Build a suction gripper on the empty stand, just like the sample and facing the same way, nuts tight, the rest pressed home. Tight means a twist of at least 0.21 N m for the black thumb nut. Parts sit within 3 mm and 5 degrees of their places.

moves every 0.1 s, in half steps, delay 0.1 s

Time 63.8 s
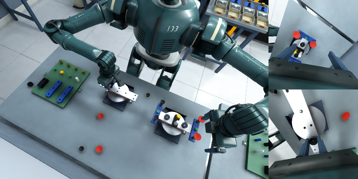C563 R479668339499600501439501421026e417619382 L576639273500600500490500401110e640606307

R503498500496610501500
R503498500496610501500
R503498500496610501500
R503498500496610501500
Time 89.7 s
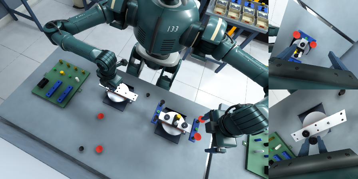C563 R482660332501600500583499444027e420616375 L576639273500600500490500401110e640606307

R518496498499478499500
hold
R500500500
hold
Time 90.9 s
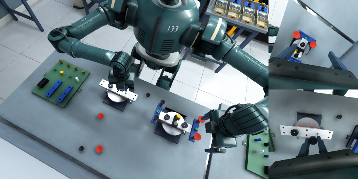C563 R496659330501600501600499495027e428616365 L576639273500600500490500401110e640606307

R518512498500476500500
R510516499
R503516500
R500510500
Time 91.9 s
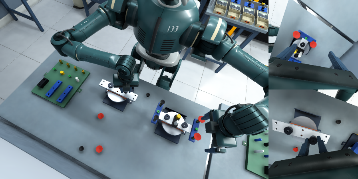C563 R499662330501600501600499509027e431618362 L576639273500600500490500401110e640606307

hold
R500504500
R500506500
R500508500500500497500
R500508500
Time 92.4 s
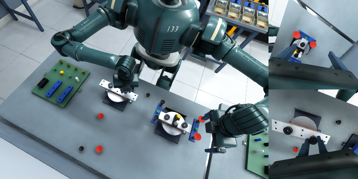C563 R499663330501600501600499509027e431618362 L576639273500600500490500401110e640606307

R500510500
R500510500
R500512500
R500512500
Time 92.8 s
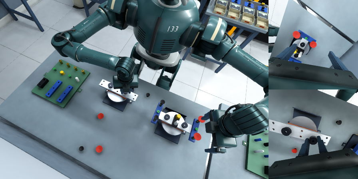C563 R499665330502600501600498509027e431619363 L576639273500600500490500401110e640606307

R500510500
R500510500
R500512500
R500500500
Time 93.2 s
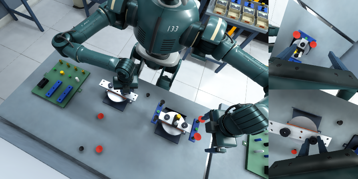C563 R499667330502600500600498509027e431620363 L576639273500600500490500401110e640606307

hold
hold
hold
hold
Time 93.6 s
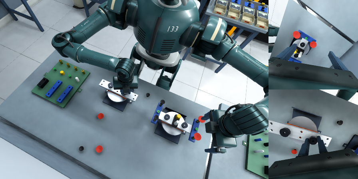C563 R499667330502600500600498509027e431620363 L576639273500600500490500401110e640606307

hold
R500500500500508500500
R500500500500546500500
R500500500500586500500
R500500500501604501500
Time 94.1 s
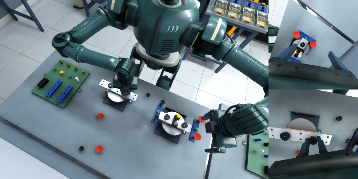C563 R499667330502600500599498485027e431621363 L576639273500600500490500401110e640606307

R500500500501608501500
R501500499501608501500
R501500499500608503500
R501500499500608503500
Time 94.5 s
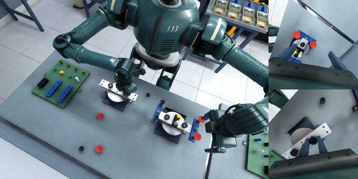C563 R499667330502600500557499418027e431622363 L576639273500600500490500401110e640606307

R501500499501608501500
R501500499501608501500
R501500499501608501500e500488497
R503500497501608501500e499480496
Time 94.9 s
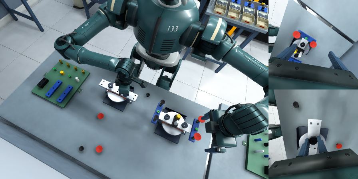C563 R499667330501600500479501402027e431624363 L576639273500600500490500401110e640606307

R503500497501608501500
R503500497500608500500
R501500496500608500500
R501500496500608500500
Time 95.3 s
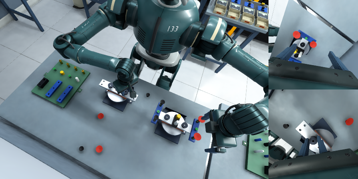C563 R499667330502600501414502449027e431623363 L576639273500600500490500401110e640606307

R501500496500608500500
R501500496500608500500
R501500496501610501500e500500500
R501500496501608501500e497480497
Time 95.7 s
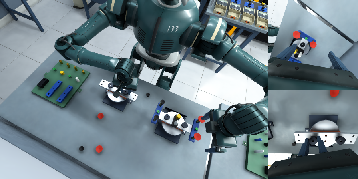C563 R499667330503600501404502528027e431625363 L576639273500600500490500401110e640606307

R499500496500608503500
R499498496500608503500
R499498496500608503500
R499498496500610503500
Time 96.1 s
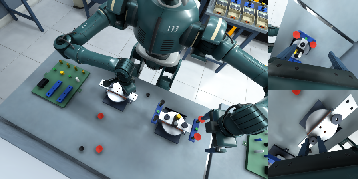C563 R499667330503600501455501589027e431624363 L576639273500600500490500401110e640606307

R499498496501602501500
R499498499501562501500
R499498499501522501500
hold
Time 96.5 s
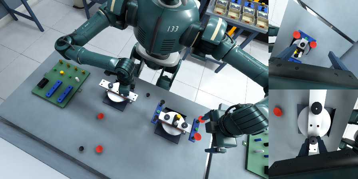C563 R499667330503600500512500599027e431625364 L576639273500600500490500401110e640606307

hold
R499500499500484500510
R499500499500464500500e499488499
R499500499500434500500
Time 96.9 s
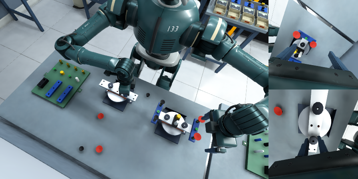C563 R499667330503600500504500600034e431625364 L576639273500600500490500401110e640606307

R500500500500410500500
R500500500500400500500
R500500500500396500500
R500500500499396499500
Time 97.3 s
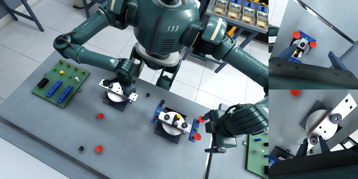C563 R499667330502600501441501581037e431623363 L576639273500600500490500401110e640606307

R500500500499398499500
R500500500499398499500
R500500500499396499500
R500500500500396500500
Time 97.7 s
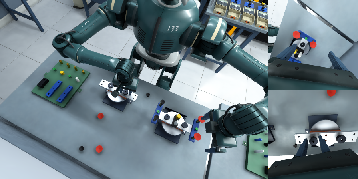C563 R499667330502600501401502515037e431621363 L576639273500600500490500401110e640606307

R500500500500398500500
R500500500499398499500
R500500500500398497500
R500500500500396497500
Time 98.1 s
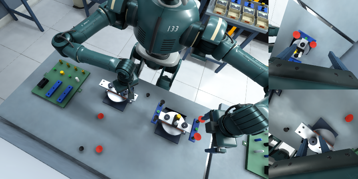C563 R499667330502600501419502441037e431620363 L576639273500600500490500401110e640606307

R500500500499396499500
R500500500499398499500
R500500500499398499500
R500500500499396499500
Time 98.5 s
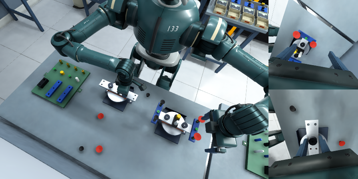C563 R499667330502600501484501401037e431619363 L576639273500600500490500401110e640606307

R500500500500396500500
R500500500500398500500
R500500500499398499500
R500500500499398499500
